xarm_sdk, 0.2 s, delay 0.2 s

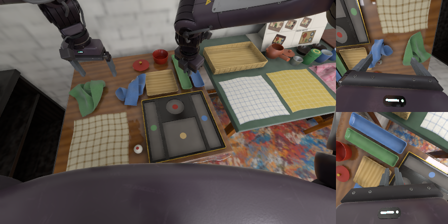R 581 -90 846, 26 -10 -96, -69 -72 -10, 14. L 506 266 912, 0 0 -100, 0 100 0, 110. Base. Head 0 60. Camera 123 1 1279, 50 0 -87, 0 -100 0
right.set_servo_cartesian([581.1, -89.7, 845.7, -173.8, -14.8, -45.3])
right.set_gripper_position(111)
left.set_servo_cartesian([505.8, 266.3, 912.3, -179.9, -0.1, -180.0])
left.set_gripper_position(850)
base.move(0.0, 0.0, 0.0)
head.move(0.0, 59.9)

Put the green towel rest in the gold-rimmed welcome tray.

right.set_servo_cartesian([609.3, -77.0, 833.2, -178.1, -18.7, -27.8])
left.set_servo_cartesian([505.7, 266.7, 912.1, -180.0, -0.1, -180.0])
